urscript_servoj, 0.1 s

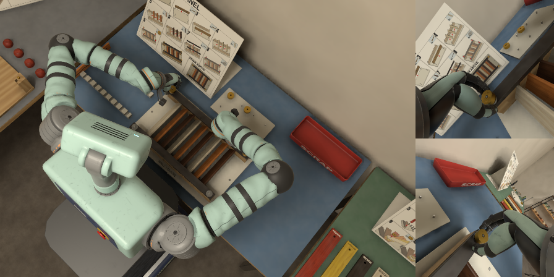R joints 102 43 -109 106 -135 111 -55, 458 -181 909, 0 0 -100, 20 -98 0, 30, tips 13 18 104, 20 61 105, 5 61 105. L joints 59 66 -65 126 63 -86 102, 458 187 906, -1 -1 -100, -100 6 1, 30, tips 13 -18 104, 20 -60 105, 6 -61 105. Torso joints 258. Base. Camera 6 -306 2305, 27 18 -95, 67 -74 5
servoj([1.7830, 0.7473, -1.8956, 1.8453, -2.3589, 1.9432, -0.9530]) # right
rq_move(159) # right
set_thumb([0.013, 0.018, 0.104]) # right
set_index([0.020, 0.061, 0.105]) # right
set_middle([0.005, 0.061, 0.105]) # right
servoj([1.0319, 1.1490, -1.1378, 2.2037, 1.1017, -1.4988, 1.7743]) # left
rq_move(160) # left
set_thumb([0.013, -0.018, 0.104]) # left
set_index([0.020, -0.060, 0.105]) # left
set_middle([0.006, -0.061, 0.105]) # left
set_torso([0.258])
set_base([0.000, 0.000, 0.0000])

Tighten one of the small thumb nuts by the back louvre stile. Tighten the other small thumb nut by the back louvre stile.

servoj([1.8263, 0.8222, -1.9718, 2.0197, -2.5165, 1.7482, -1.0949]) # right
rq_move(176) # right
set_thumb([0.013, 0.022, 0.104]) # right
set_index([0.020, 0.058, 0.105]) # right
set_middle([0.005, 0.057, 0.105]) # right
servoj([1.0968, 1.0053, -1.1777, 2.1735, 1.2970, -2.0066, 2.4267]) # left
rq_move(178) # left
set_thumb([0.013, -0.022, 0.104]) # left
set_index([0.020, -0.056, 0.105]) # left
set_middle([0.006, -0.057, 0.105]) # left
